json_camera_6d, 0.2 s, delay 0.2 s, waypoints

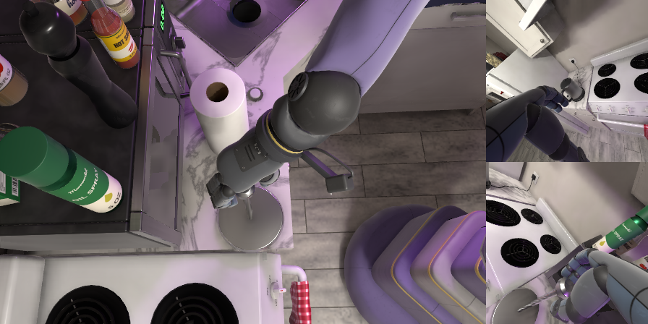R 6 37 530, 5 29 96, -93 35 -5, 40, tips 17 12 106, 26 68 107, 7 68 107. L 320 331 181, 6 30 95, 69 -70 18, 83, tips 17 11 104, 26 -92 107, 7 -92 107. Camera 800, -5 -30 -95
{"right": {"position": [0.006, 0.037, 0.530], "rotation": [0.351, 0.891, -0.287, -0.935, 0.352, -0.053], "gripper": 0.040, "thumb": [0.017, 0.012, 0.106], "index": [0.026, 0.068, 0.107], "middle": [0.007, 0.068, 0.107]}, "left": {"position": [0.320, 0.331, 0.181], "rotation": [-0.723, -0.646, 0.247, 0.689, -0.702, 0.182], "gripper": 0.083, "thumb": [0.017, 0.011, 0.104], "index": [0.026, -0.092, 0.107], "middle": [0.007, -0.092, 0.107]}}

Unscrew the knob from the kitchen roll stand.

{"right": {"position": [0.005, 0.037, 0.529], "rotation": [-0.279, 0.922, -0.268, -0.959, -0.252, 0.132], "gripper": 0.040, "thumb": [0.017, 0.013, 0.106], "index": [0.026, 0.068, 0.106], "middle": [0.007, 0.069, 0.106]}, "left": {"position": [0.319, 0.330, 0.181], "rotation": [-0.723, -0.646, 0.246, 0.689, -0.701, 0.183], "gripper": 0.083, "thumb": [0.017, 0.011, 0.104], "index": [0.026, -0.092, 0.107], "middle": [0.007, -0.092, 0.107]}}
